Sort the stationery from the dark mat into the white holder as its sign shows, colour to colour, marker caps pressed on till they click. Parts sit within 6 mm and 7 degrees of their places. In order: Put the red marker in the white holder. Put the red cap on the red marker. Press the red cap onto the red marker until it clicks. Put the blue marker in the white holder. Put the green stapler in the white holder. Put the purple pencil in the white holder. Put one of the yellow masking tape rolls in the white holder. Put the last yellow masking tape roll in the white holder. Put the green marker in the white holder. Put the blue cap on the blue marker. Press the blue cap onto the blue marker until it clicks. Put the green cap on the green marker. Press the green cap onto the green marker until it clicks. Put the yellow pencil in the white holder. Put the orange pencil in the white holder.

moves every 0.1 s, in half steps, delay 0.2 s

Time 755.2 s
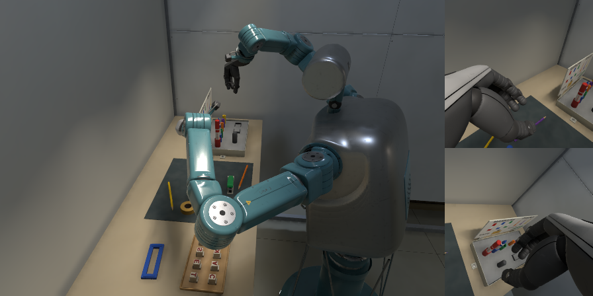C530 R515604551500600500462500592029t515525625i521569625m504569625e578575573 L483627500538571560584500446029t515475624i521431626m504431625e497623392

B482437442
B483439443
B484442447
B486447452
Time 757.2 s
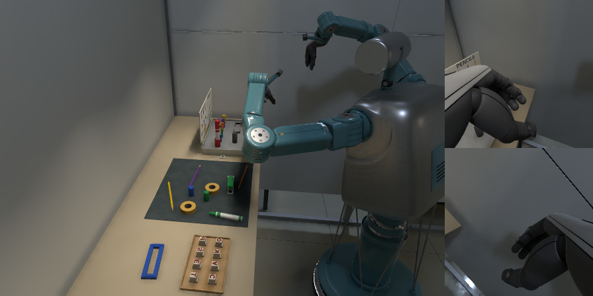C530 R595604613500600500496500600029t515525625i521569625m504569625e662575613 L544630571559575531547500411039t515480624i521426626m504426625e525623467

L476522465495538512500
L475522463498536513500
L476522465498536513500
L475522466498538513500
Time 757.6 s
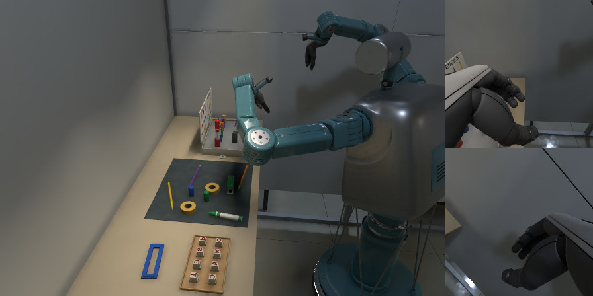C530 R595604613500600500496500600029t515525625i521569625m504569625e662575613 L539635563558580513521500402045t515483624i522423626m504423625e525625466

L475524466498538513500
L476524465499536514500
L478522463502536514500
L478522463501536513500
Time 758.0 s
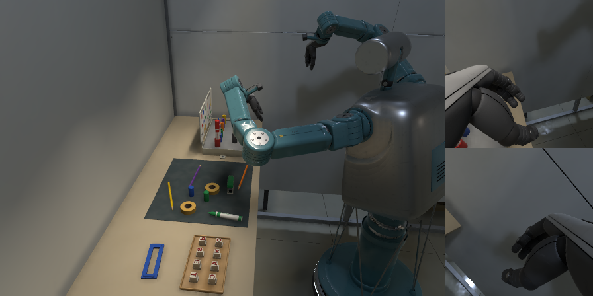C530 R595604613500600500496500600029t515525625i521569625m504569625e662575613 L534640554552586498495500400045t515483624i522423626m504423625e524626468

L476524465501536513500
L476524465504536513500
L476524465504536513500
L477524462505538512500
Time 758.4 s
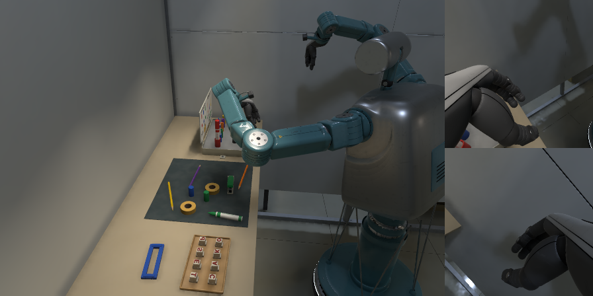C530 R595604613500600500496500600029t515525625i521569625m504569625e662575613 L529645546541590487469501405045t515483624i522423626m504423625e524627469

L477524462505538512500e500498500
L478524463505536512500
L478522463507536510500
L478524461507536510500
